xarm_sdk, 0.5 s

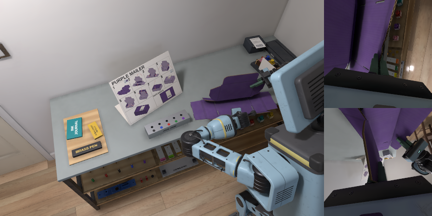R 583 -107 151, 18 84 -51, -98 22 1, 3. L 494 45 34, 56 -31 -77, -76 17 -63, 3. Base. Camera -79 693 1184, 56 -19 -81, -37 -93 -4
right.set_servo_cartesian([583.3, -106.9, 151.5, 179.3, 59.1, -103.1])
right.set_gripper_position(19)
left.set_servo_cartesian([494.0, 45.4, 33.8, -140.8, -7.9, -108.9])
left.set_gripper_position(20)
base.move(0.0, 0.0, 0.0)

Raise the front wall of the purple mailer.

right.set_servo_cartesian([582.2, -108.1, 126.5, 176.6, 58.2, -104.3])
right.set_gripper_position(2)
left.set_servo_cartesian([498.6, 49.3, 31.9, -141.3, -8.1, -107.3])
left.set_gripper_position(0)
base.move(0.0, -0.2, 0.0)
